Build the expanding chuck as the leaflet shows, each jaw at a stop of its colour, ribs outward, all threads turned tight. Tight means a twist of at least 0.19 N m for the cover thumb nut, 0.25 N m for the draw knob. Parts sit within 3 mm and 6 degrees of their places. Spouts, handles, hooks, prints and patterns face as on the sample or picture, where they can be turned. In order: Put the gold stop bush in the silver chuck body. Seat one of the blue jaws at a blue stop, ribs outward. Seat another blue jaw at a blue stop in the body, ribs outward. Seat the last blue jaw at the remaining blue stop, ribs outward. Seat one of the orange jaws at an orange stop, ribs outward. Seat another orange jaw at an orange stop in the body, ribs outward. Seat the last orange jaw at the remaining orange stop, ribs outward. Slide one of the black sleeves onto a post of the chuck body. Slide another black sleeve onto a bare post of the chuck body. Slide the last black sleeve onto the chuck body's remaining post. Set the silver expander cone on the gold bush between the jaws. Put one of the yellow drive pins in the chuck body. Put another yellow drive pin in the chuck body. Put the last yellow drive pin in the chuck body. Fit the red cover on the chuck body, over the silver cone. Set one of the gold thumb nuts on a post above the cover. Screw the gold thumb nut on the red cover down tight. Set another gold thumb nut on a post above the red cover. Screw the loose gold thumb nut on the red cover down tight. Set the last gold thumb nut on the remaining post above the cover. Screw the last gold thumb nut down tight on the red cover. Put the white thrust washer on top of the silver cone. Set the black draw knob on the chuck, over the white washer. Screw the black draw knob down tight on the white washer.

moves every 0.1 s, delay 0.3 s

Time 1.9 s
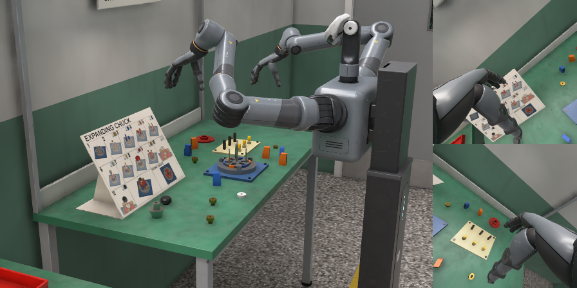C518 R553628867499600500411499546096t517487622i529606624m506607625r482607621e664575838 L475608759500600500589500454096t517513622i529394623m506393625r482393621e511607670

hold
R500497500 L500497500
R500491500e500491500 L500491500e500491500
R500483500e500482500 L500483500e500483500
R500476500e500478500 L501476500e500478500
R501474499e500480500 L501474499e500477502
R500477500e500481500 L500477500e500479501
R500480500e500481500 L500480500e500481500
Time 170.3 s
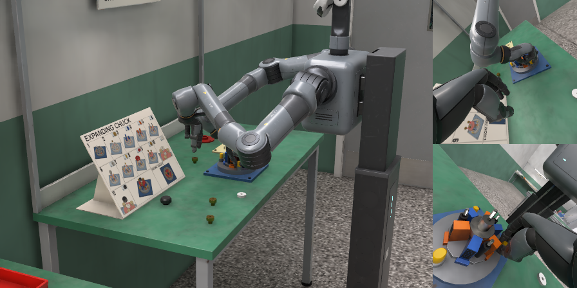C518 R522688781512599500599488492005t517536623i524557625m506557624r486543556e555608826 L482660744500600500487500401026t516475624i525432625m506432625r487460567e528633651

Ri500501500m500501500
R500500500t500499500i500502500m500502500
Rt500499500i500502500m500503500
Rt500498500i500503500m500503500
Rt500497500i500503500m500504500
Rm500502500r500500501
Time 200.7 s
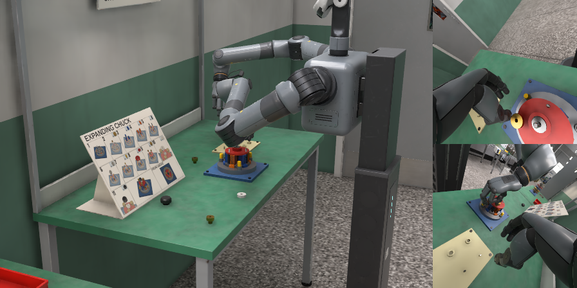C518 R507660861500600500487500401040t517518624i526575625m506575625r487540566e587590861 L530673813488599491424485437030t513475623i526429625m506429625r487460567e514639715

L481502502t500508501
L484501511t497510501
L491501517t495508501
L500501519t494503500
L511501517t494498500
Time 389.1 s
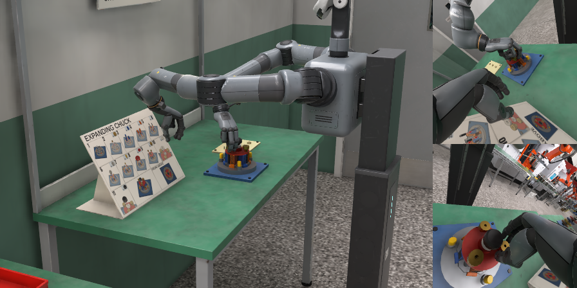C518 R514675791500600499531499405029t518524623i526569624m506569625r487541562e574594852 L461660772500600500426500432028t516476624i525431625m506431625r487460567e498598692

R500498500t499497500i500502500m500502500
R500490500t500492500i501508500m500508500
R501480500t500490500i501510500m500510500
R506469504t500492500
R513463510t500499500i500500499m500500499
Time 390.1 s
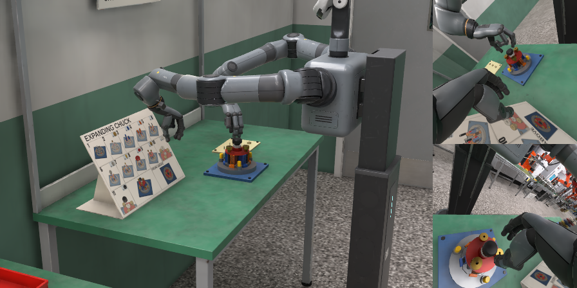C518 R521659797499600500531500405049t517514624i527580625m506580625r487540566e587584860 L461660772500600500426500432028t516476624i525431625m506431625r487460567e498598692

R539491532e546491510
R537492531e544491506
R534492529
R526494522
R517496515500500499500
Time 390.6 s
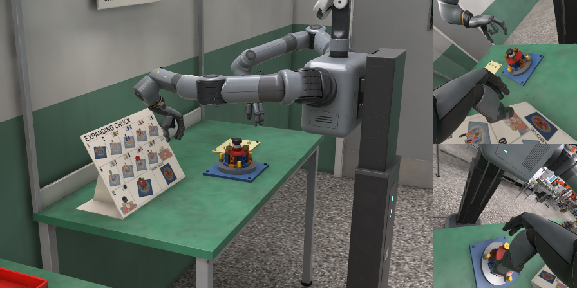C518 R541652815499600500531500405079t517499624i528595625m506594625r487540566e612579866 L461660772500600500426500432028t516476624i525431625m506431625r487460567e497598692

R509498507
hold
hold
R499500500
hold
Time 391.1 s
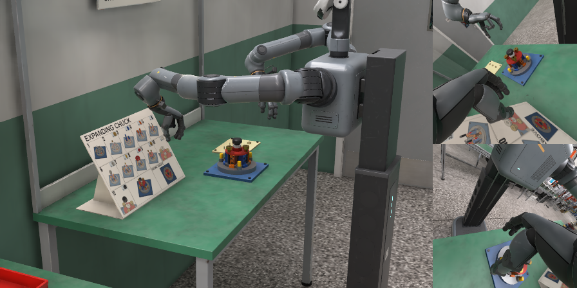C518 R552650823500600500531500405080t517498624i528595625m506594625r487540566e622577866 L461660772500600500426500432028t516476624i525431625m506431625r487460567e498598692

hold
hold
R500500500
hold
hold
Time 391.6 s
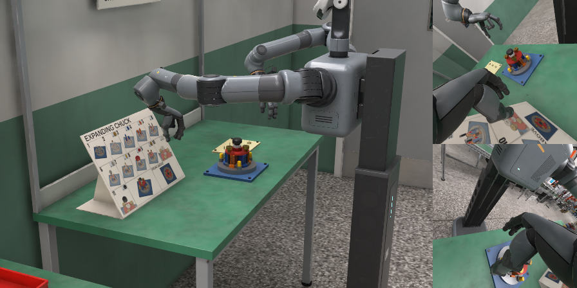C518 R552650823500600500531500405080t517498624i528595625m506594625r487540566e621577866 L461660772500600500426500432028t516476624i525431625m506431625r487460567e498598692

hold
hold
hold
hold
hold
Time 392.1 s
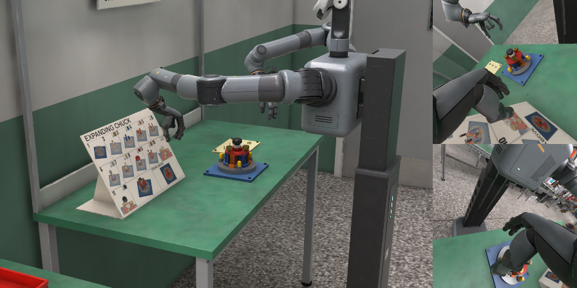C518 R552650823500600500531500405080t517498624i528595625m506594625r487540566e621577866 L461660772500600500426500432028t516476624i525431625m506431625r487460567e498598692

done
